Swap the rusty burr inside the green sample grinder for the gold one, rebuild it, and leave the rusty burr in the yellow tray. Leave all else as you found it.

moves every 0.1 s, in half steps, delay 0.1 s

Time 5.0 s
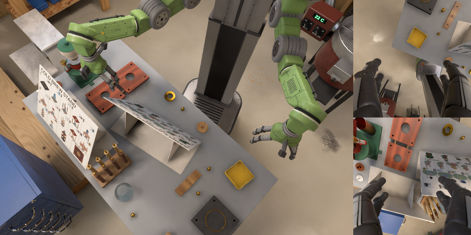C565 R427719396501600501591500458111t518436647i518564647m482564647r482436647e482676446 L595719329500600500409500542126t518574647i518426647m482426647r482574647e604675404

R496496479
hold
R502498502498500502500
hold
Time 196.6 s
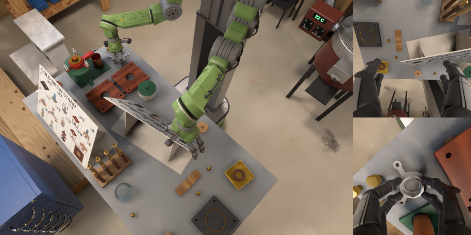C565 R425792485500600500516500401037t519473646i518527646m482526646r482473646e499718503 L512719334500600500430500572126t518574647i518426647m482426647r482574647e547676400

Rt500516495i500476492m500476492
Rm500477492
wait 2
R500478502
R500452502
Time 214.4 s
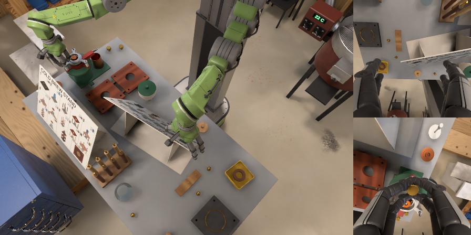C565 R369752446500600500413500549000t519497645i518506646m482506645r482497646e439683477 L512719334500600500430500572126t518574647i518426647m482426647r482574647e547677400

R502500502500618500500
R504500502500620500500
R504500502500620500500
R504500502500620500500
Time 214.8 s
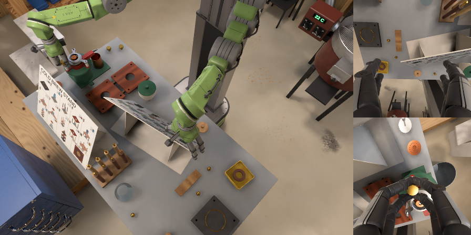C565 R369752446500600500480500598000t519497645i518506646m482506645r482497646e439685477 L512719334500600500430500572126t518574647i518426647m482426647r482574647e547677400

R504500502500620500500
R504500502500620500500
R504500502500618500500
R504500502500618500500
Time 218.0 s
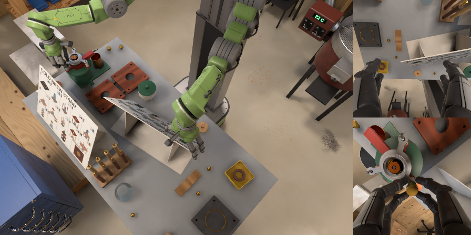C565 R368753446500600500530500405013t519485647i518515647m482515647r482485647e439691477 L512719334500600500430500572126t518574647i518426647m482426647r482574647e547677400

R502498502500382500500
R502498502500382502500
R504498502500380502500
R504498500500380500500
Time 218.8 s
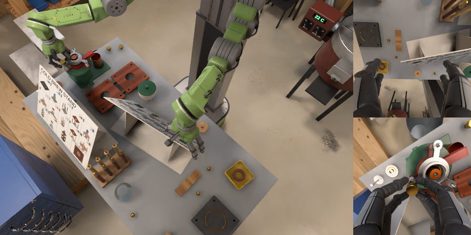C565 R368753446500600500592500538013t519485647i518515647m482515647r482485647e439688477 L512719334500600500430500572126t518574647i518426647m482426647r482574647e547677400

R502498500500382502500
R502498500500382502500
R502496500500382500500
R504498502500382500500t500503500i500497500m500497500r500503500
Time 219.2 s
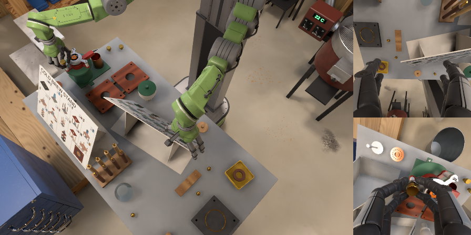C565 R368753446500600500530500595013t519485647i518515647m482515647r482485647e439687477 L512719334500600500430500572126t518574647i518426647m482426647r482574647e547677400

R502498502500382500500t500505500i500494500m500495500r500505500
R502498502500382500500m500494500
R502498500500382500500t500505500i500494500m500494500r500505500
R504500500500390500500t500505500i500494500m500494500r500505500
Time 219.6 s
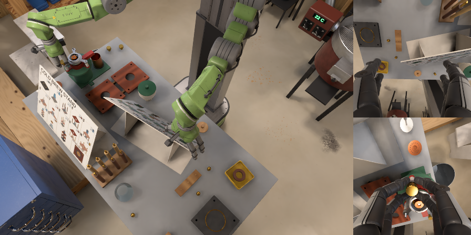C565 R368753446500600500437500578004t519490647i518510647m482510647r482489647e439684477 L512719334500600500430500572126t518574647i518426647m482426647r482574647e547677400

R504498500500430500500t500505500i500494500m500495500r500505500
R502496502500474500500t500501499i500498499m500498499r500501499
Rt500516492i500476487m500476487r500523488
Rt500529481i500459469m500460470r500540471
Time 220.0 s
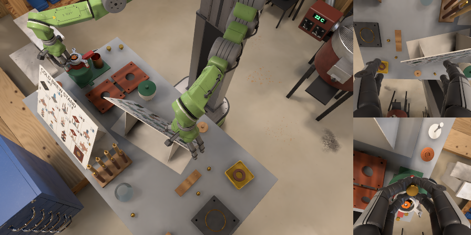C565 R368753446500600500411500545000t519493647i518507647m482506647r482492647e439684477 L512719334500600500430500572126t518574647i518426647m482426647r482574647e547677400

Rm500460470r500539471
Rr500538472
R504494500
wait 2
R504494500500548500500
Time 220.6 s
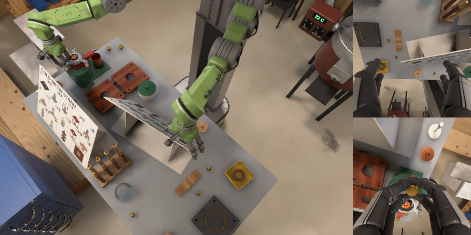C565 R368753446500600501411500545000t519496645i518505646m482504646r482495645e439684477 L512719334500600500430500572126t518574647i518426647m482426647r482574647e547677400

R504494500500598500500
R504494500500618500500t499528481i500459468m500460468r500539470
R504494500500618502500t499531477i500455462m500456462r500543464
R504494500500620502500t499534474i500452456m500453457r500546459
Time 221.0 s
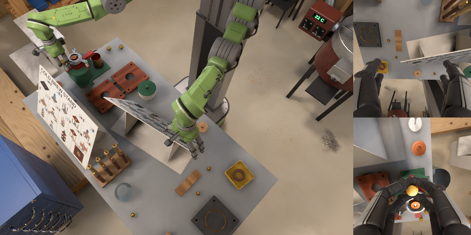C565 R368753446501600500459500591000t519496645i518505646m482504646r482495645e439686477 L512719334500600500430500572126t518574647i518426647m482426647r482574647e547677400

R504494500500620500500t499535472i500451453m500452454r500547456
R504492500500620500500
R504492500500620502500
R504492500500620502500
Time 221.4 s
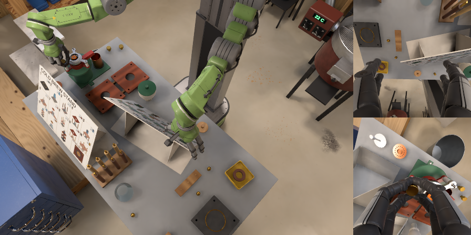C565 R368753446501600500545500589000t519497645i518505646m482504646r482496645e439688477 L512719334500600500430500572126t518574647i518426647m482426647r482574647e547677400

R504494500500620500500
R504494500500620500500
R504494500500620500500
R504494500500618500500
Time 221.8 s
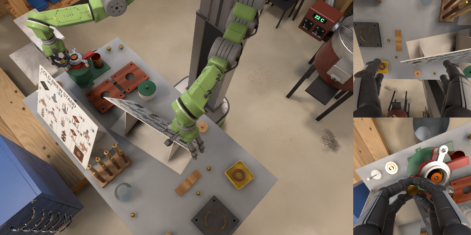C565 R368753446500600500598500522000t519497645i518505646m482504646r482496645e440689478 L512719334500600500430500572126t518574647i518426647m482426647r482574647e547677400

R504494500500620500500
R504494500500620500500
R504494500500620500500
R504494500500620500500
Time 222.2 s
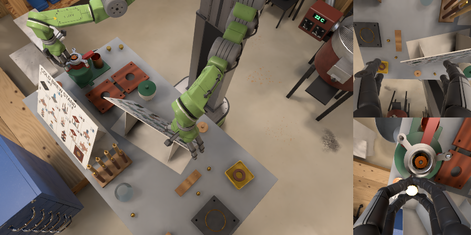C565 R369753446500600500579500438000t519497645i518505646m482504646r482496645e440690478 L512719334500600500430500572126t518574647i518426647m482426647r482574647e547677400

R502494500500620500500
R504494500500620500500
R504494502500620500500
R504496502500620500500
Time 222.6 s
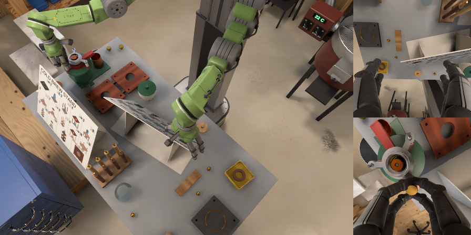C565 R368752446500600500502500400000t519497645i518505646m482504646r482496645e439691477 L512719334500600500430500572126t518574647i518426647m482426647r482574647e547677400

R504496500500620500500
R504496500500618500500
R504494500500620500500
R504494500500620500500
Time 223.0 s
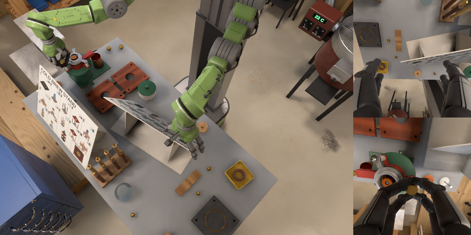C565 R368753446500600500432500427000t519497645i518505646m482504646r482496645e439691477 L512719334500600500430500572126t518574647i518426647m482426647r482574647e547677400

R504494500500610502500t500534473i500451454m500452455r500546457
R504494500500564502500t500525482i500461469m500462469r500537471
R504496500500508500500t500506496i500486491m500487491r500513492
R504496500500448500500t499490501i500507500m500508500r500492501
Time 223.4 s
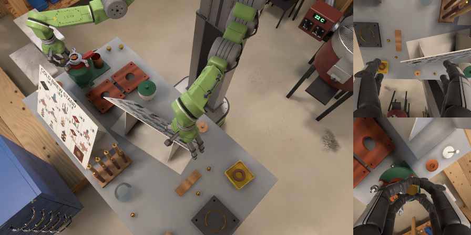C565 R368752446500600500400500490000t519497645i518505646m482505646r482496645e439692477 L512719334500600500430500572126t518574647i518426647m482426647r482574647e547677400

R504496500500404500500t499489502i500510501m500510501r500490502
R504498500500386500500i500509501r500491502
R504498500500382500500r500493501
R504498502500382500500r500497500
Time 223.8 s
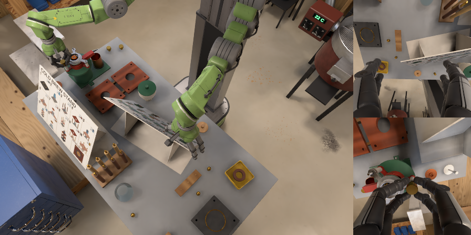C565 R369752446500600500429500429012t518486647i518514647m482513647r482487647e439691477 L512719334500600500430500572126t518574647i518426647m482426647r482574647e547677400

R502500502500382500500m500501500
R502498502500382500500
R502498502500382500500
R502498502500382500500
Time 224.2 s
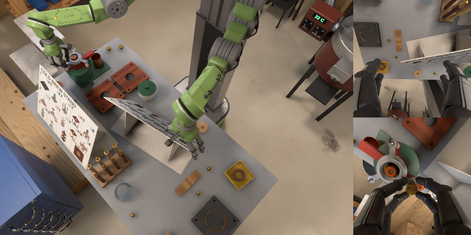C565 R369752446500600500498500400014t518485647i518515647m482515647r482485647e439691477 L512719334500600500430500572126t518574647i518426647m482426647r482574647e547677400

R504498500500380500500
R504498500500382500500
R502498500500382500500
R502498502500382500500
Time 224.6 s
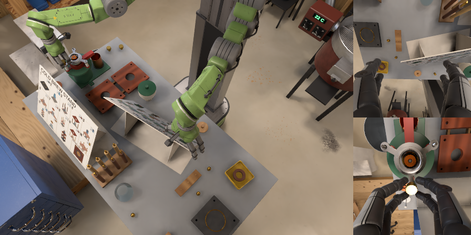C565 R369752446500600500576500435014t518485647i518515647m482515647r482485647e439690477 L512719334500600500430500572126t518574647i518426647m482426647r482574647e547677400

R502498502500382502500
R504498502500382502500
R502498500500380500500
R502498500500380500500
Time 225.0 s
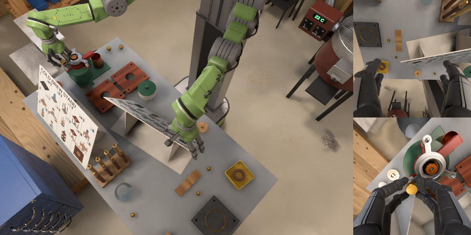C565 R369752446500600500599500516014t518485647i518515647m482515647r482485647e440689478 L512719334500600500430500572126t518574647i518426647m482426647r482574647e547677400

R502498500500382500500
R502498502500382500500
R504498502500382500500
R504498502500382500500
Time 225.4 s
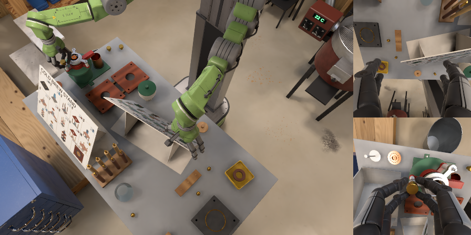C565 R368752446500600500550500587014t518485647i518515647m482515647r482485647e439686477 L512719334500600500430500572126t518574647i518426647m482426647r482574647e547677400

R502496500500382500500t500503500i500497500m500497500r500503500
R502496500498382500500t500506500i500495500m500495500r500505500
R502498502498382500500i500495500m500495500r500505500
R502498502500382500500t500506500i500495500m500494500r500505500
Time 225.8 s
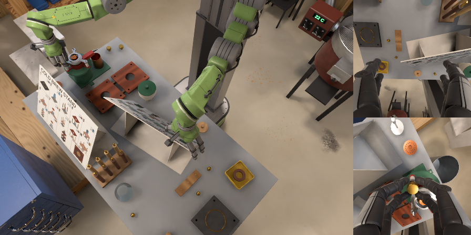C565 R369752446501600500455500589007t518489647i518512647m482512647r482488647e439684477 L512719334500600500430500572126t518574647i518426647m482426647r482574647e547677400

R502498502500390502500t500506500i500495500m500494500r500505500
R504498500500430500500i500495500m500494500r500505500
R504498500500474500500t500501499i500498499m500498499r500502499
Rt500516491i500476487m500477487r500523487
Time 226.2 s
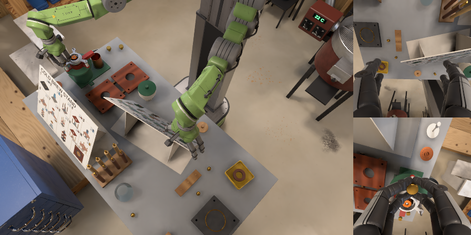C565 R369752446500600500412500547000t518494647i518508647m482507647r482492647e439683477 L512719334500600500430500572126t518574647i518426647m482426647r482574647e547677400

Rt500529481i500459470m500460470r500540471
Rt500529481
Ri500461471m500461471r500538472
R502498502500526500500i500461472r500537473
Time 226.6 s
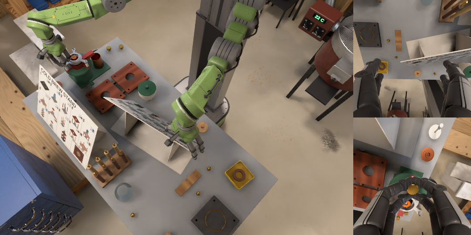C565 R369752446500600500411500545000t518497646i518506646m482505646r482496645e439683477 L512719334500600500430500572126t518574647i518426647m482426647r482574647e547677400

R502498502500574500500
R502498502500608500500i500461471
R502498502500618500500t500530480i500459468m500459468r500539470
R502498502500620500500t500533476i500455462m500455462r500543464
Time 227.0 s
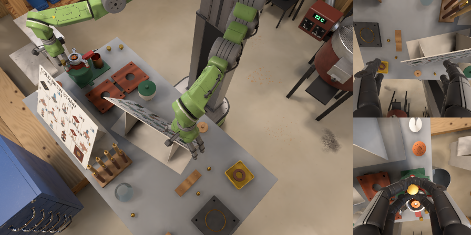C565 R369752446500600500449500586000t519497646i518506646m482505646r482496645e439684477 L512719334500600500430500572126t518574647i518426647m482426647r482574647e547677400

R504498502500620500500t500535472i500452456m500453456r500546458
R504498502500620502500t500536471i500451454m500452454r500546456
R502498502500620502500i500452455
R504498500500618500500r500546457
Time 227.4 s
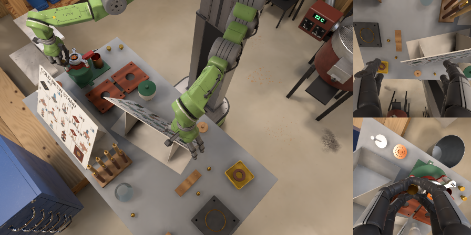C565 R368752446500600500535500594000t519497645i518506646m482505646r482496645e439686477 L512719334500600500430500572126t518574647i518426647m482426647r482574647e547677400

R504498500500620500500m500452455
R502498500500620500500
R502500502500620500500
R504498502500620500500
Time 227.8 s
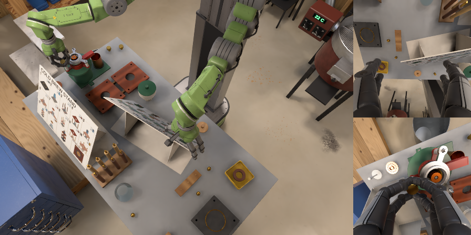C565 R368752446500600500598500522000t519497645i518506646m482505646r482496645e439688477 L512719334500600500430500572126t518574647i518426647m482426647r482574647e547677400

R504498500500620500500
R502500500500620500500
R502500502500618500500
R502498502500618500500
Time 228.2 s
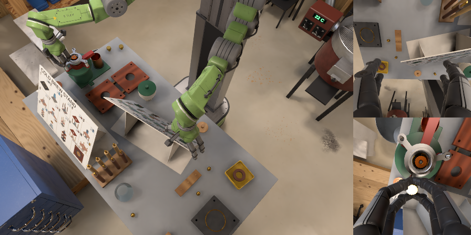C565 R368752446500600500585500447000t519497645i518506646m482505646r482496645e439689477 L512719334500600500430500572126t518574647i518426647m482426647r482574647e547677400

R502500502500620500500
R502500502500620500500
R502500502500620500500
R502500502498620500500
